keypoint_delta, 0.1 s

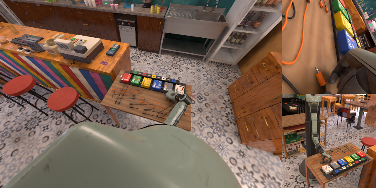R 290 814 472, 26 94 21, -63 0 78, 9, tips 22 36 129, 23 77 130, 8 53 89, -13 49 80. Base. Head 38 57. Camera 817, 0 83 55, 100 0 0

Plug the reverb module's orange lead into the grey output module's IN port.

R500500500503500497497500504t500500499i500500500m500500500r500500500 B500500500 E499500
